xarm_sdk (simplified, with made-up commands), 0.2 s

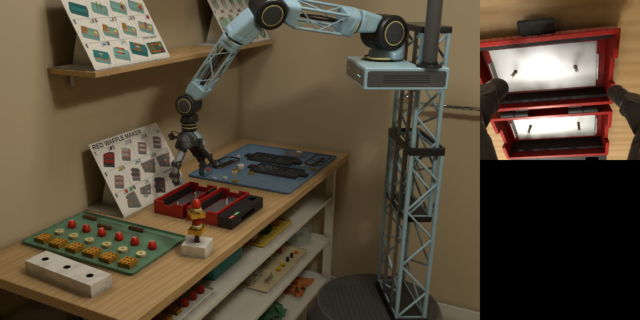R 812 118 123, 2 1 -100, -61 -80 -2, 124, tips 0 -76 177, 30 122 159, 0 71 178, -30 125 157. Camera 612 2224 825, 0 -96 -29, -100 0 0
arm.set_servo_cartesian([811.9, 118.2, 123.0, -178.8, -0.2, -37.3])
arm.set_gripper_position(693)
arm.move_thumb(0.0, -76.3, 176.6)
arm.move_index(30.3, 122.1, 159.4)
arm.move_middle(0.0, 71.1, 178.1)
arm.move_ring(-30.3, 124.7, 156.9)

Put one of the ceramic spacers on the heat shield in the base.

arm.set_servo_cartesian([802.0, 98.3, 122.8, -179.5, -0.2, -42.3])
arm.set_gripper_position(607)
arm.move_thumb(0.0, -70.3, 175.6)
arm.move_index(30.3, 124.6, 157.0)
arm.move_middle(0.0, 60.1, 178.1)
arm.move_ring(-30.3, 124.8, 156.8)
